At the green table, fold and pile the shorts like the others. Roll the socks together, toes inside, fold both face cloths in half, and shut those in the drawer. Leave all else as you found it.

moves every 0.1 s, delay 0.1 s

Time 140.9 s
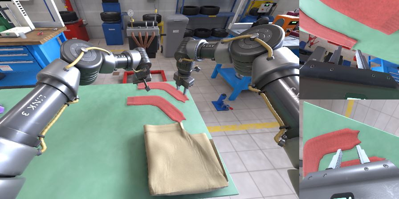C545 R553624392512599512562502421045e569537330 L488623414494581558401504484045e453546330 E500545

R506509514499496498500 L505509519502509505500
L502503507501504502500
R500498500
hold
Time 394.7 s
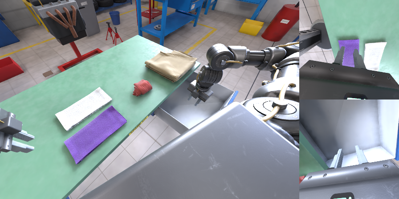C554 R561640348497600503564504424039e620560339 L407597276500600500450500587028e368501235 E470554

R460491503498507498500e455487538
R455490504498508498500e451484537
R453490501498510499500e447479534 Le500500500
R453490493499514499500e445474530
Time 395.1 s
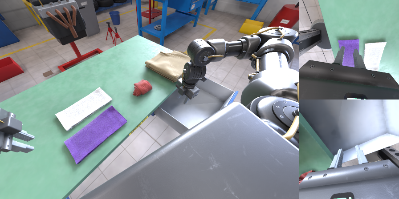C554 R543637349500600500555501416039e601554354 L407597276500600500450500587028e368501235 E470554

R454489485499518500500e443469524
R454489482499519501500e445467519
R454490482499520501500e445472515
R455491482498520501500e446482510
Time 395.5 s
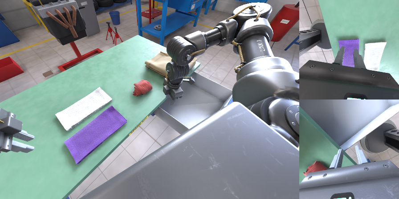C554 R524633343500600500531500405039e577541362 L407597276500600500450500587028e368501235 E470554

R455491482498520501500
R455490482499519501500
R454490481499519500500
R454490481499519500500
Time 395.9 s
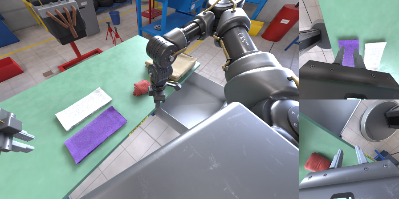C554 R505629336499600498504498400039e555537364 L407597276500600500450500587028e368501235 E470554

R454492484499520501500
R455496490499519501500e457497494
R455500494498519501500e462499494
R455502496498519501500
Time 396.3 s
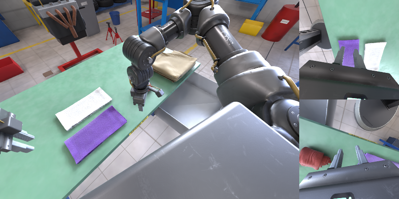C554 R486627331498600497477497403039e536535362 L407597276500600500450500587028e368501235 E470554

R454503497498519500500
R454503497498519500500
R454502497499519501500
R455502496499518501500
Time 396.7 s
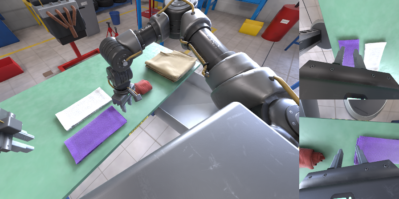C554 R468628329497600495451494413039e521538358 L407597276500600500450500587028e369501235 E470554

R460502497499516501500
R476501498
R493501500500503500500
R501500500
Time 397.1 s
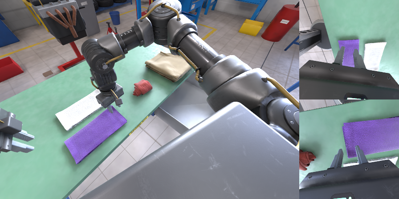C554 R457628328496600495439493421039e513540355 L407597276500600500450500587028e369501235 E470554

hold
R500503500500500501503
R499513500499501501500e500508501
R499522500499502501507e500515502
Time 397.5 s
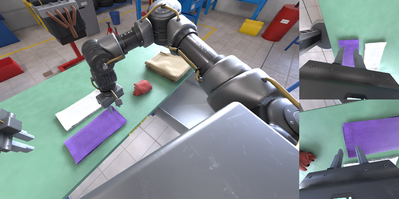C554 R457631328495600494438492422042e513542355 L407597276500600500450500587028e368501235 E470554

R499527500498503502500e502519503
R500525500
R500518500499501501500
R500511499
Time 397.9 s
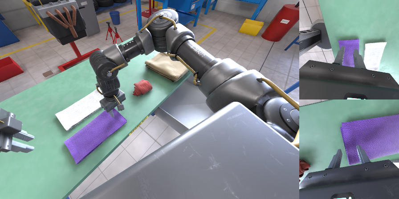C554 R456640328493599492436490424046e513548356 L407597276500600500450500587028e368501235 E470554

R500508499
R500507500
hold
hold
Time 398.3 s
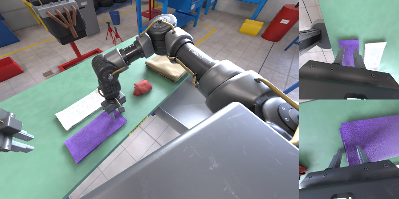C554 R456643328493599492436489424047e513551356 L407597276500600500450500587028e368501235 E470554

R500501500500500500495
R499501499500500500490
R499501499
R499501499500500500488
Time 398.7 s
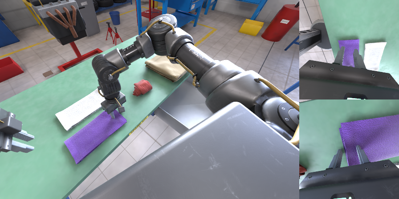C554 R456643328493599492436489424037e513551356 L407597276500600500450500587028e368501235 E470554

hold
R500502500501500499495
R500502499
R499502499500500499495
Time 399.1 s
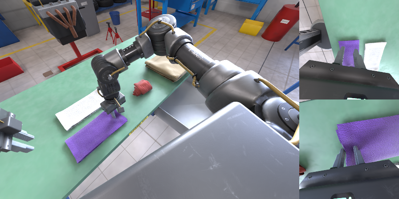C554 R455643328493599492436490424028e512551355 L407597276500600500450500587028e368501235 E470554

R499502499
R499502499500500500495
hold
R499502499501501500491
